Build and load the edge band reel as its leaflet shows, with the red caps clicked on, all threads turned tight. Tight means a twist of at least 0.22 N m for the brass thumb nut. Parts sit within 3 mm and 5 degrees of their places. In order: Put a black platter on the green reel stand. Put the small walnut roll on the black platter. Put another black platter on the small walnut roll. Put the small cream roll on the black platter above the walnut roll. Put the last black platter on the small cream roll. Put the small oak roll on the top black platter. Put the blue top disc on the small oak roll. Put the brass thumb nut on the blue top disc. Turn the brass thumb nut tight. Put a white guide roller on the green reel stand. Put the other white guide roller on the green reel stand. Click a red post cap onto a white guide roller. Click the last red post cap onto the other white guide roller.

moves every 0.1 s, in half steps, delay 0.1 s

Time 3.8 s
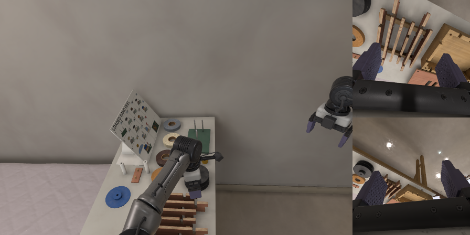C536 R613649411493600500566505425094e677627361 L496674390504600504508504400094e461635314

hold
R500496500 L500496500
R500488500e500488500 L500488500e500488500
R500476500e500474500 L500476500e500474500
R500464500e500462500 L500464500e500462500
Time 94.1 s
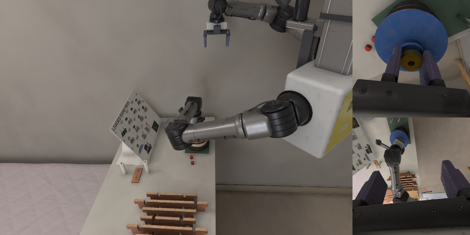C536 R537605542495600496599505490094e617584549 L504716517500600500588500547033e486654439

L501500502500526500500
hold
hold
L500500500500500500510
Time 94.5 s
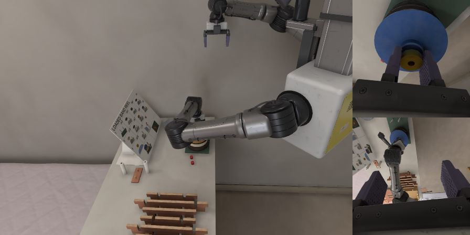C536 R537605542495600496599505490094e617584549 L504716517500600500596500527033e486654439

hold
hold
hold
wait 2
L500500500500492500500
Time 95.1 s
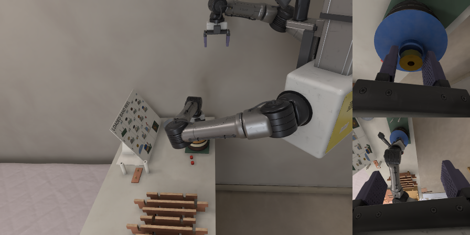C536 R537605542495600496599505490094e617584549 L504716517500600500596500527043e486654439

L500500500500454500500
L500500500500412500500
L500500500500390500500
L500500500500386500500e504514495
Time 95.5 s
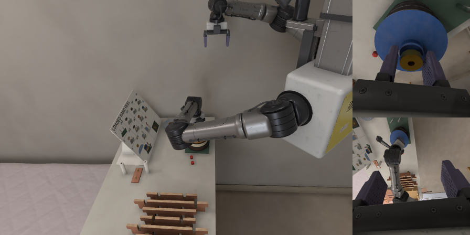C536 R537605542495600496599505490094e617584549 L504716517500600500576500565043e486656438

L500500500500386500500
L500502500500386500500
L500502500500386500500
L500500500500386500500
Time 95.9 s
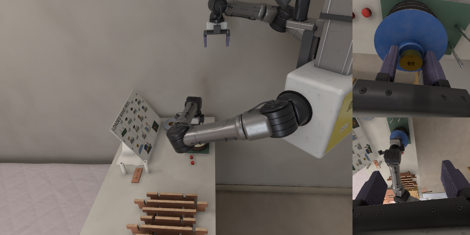C536 R537605542495600496599505490094e617584549 L504716517501600500512500599043e487659437

L500500500500384500500e506514499
L500500500498386501500
L500500500500386500500
L502500499500386500500
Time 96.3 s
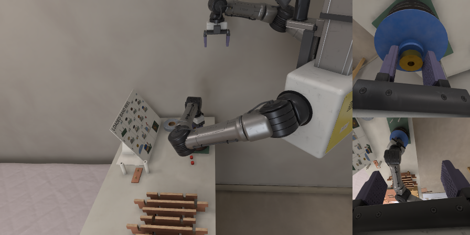C536 R537605542495600496599505490094e617584549 L504716517500600500434500575043e489663437

L502500499500384500500
L501500502500386500500
L498500501500386500500
L499502498500386500500e511520499
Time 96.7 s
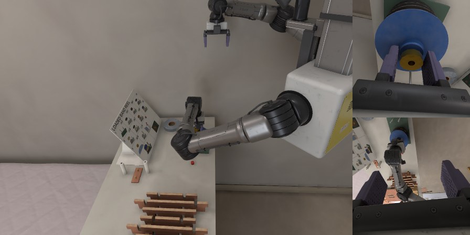C536 R537605542495600496599505490094e617584549 L504716517500600500401500490043e492669436

L500502500500384500500
L500500500500386500500
L501500502500386500500
L500500500500386500500
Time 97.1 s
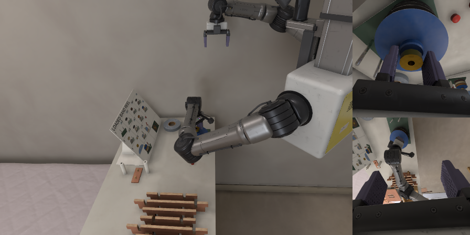C536 R537605542495600496599505490094e617584549 L504716517500600500442500419043e495674436

L502500499500384500500e518524499
L500500500500386500500
L500500500500386500500
L502502499500386500500
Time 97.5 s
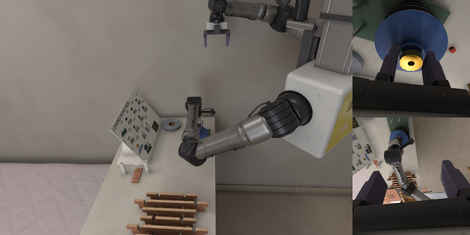C536 R537605542495600496599505490094e617584549 L504716517500600500522500403043e500680436

L502500499500384500500
L500500500500394500500e525526504
L498500501500434500500
L498500501500474500500
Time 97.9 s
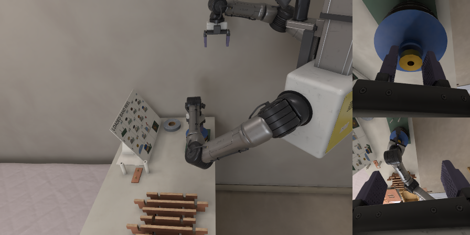C536 R537605542495600496599505490094e617584549 L504716517501600500585500447043e505686436

L500500500
hold
L500500500500502500477
hold
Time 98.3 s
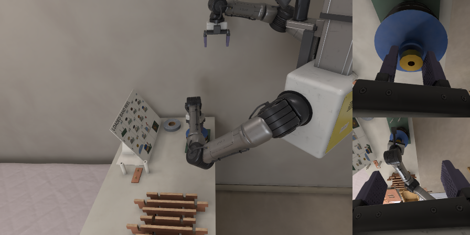C536 R537605542495600496599505490094e617584549 L504716517501600500587500451043e505686437

hold
hold
hold
hold
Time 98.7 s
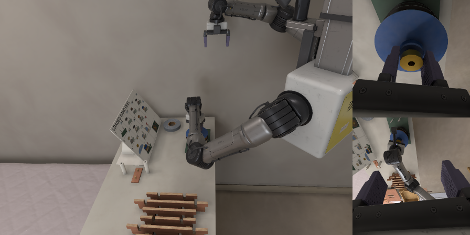C536 R537605542495600496599505490094e617584549 L504716517501600500587500451034e505686437

L500500500
hold
L500500500500506500500
L500500500501546502500
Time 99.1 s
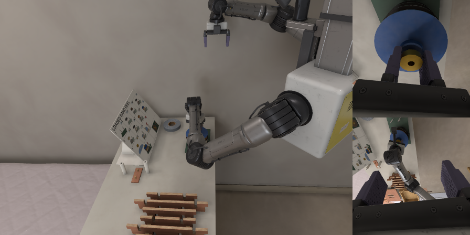C536 R537605542495600496599505490094e617584549 L504716517501600500586500449033e505686436

L500500500501590502500
L500500500501612502500
L500500500501614502500e470466496
L500500500501614502500
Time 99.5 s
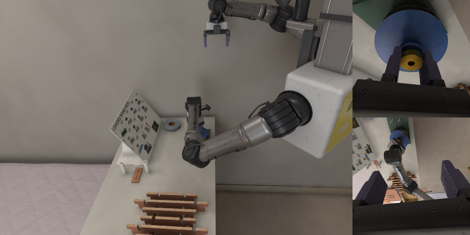C536 R537605542495600496599505491094e617584549 L504716517500600500530500405033e500680436

L500500500500614500500
L500500500500616500500
L500500500500614500500
L500500500500614500500
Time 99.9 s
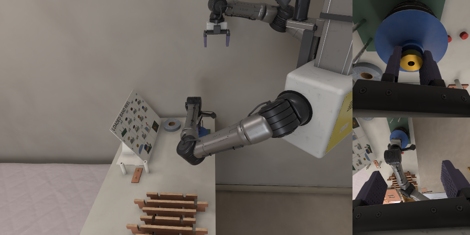C536 R537605542495600496599505490094e617584549 L504716517500600500449500414033e495674436

L500500500500616500500e479470500
L500500500500616500500
L500500500500614500500
L500500500500614500500
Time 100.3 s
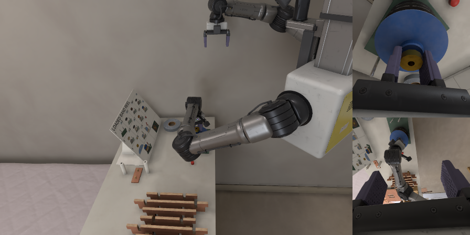C536 R537605542495600496599505490094e617584549 L504716517500600500402500482033e492668436

L500500500500614500500
L500500500500614500500
L500500500500616500500
L500500500500614500500e489474504
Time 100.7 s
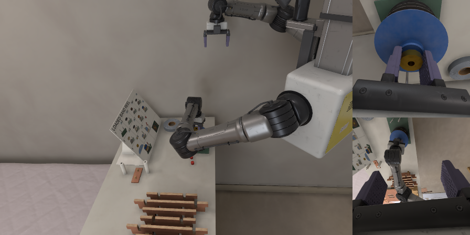C536 R537605542495600496599505490094e617584549 L504716517500600500421500561033e489664436

L500500500500616500500
L500500500500614500500
L500500500500616500500
L500500500500614500500
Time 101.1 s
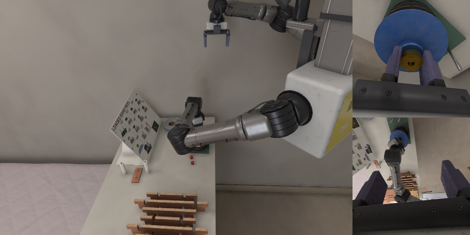C536 R537605542495600496599505490094e617584549 L504717517500600500494500600033e487659437

L500500500500614500500
L500500500500614500500
L500500500500616500500
L500500500500616500500e493478508
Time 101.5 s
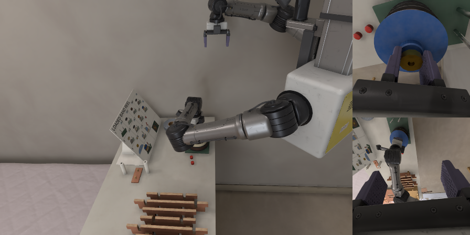C536 R537605542495600496599505490094e617584549 L504717517500600500570500571033e486656438

L500500500500608500500
L500500500500568500500
hold
hold
